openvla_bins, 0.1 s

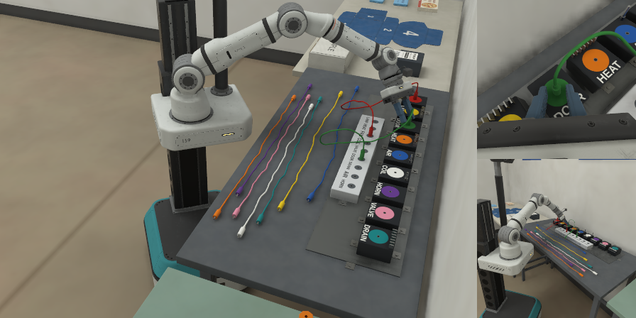R 596 -145 1754, 35 94 -4, -85 30 -42, 29. Base. Camera 994, 0 -81 -59

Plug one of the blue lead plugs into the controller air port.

128 126 127 128 128 128 68 128 128 128
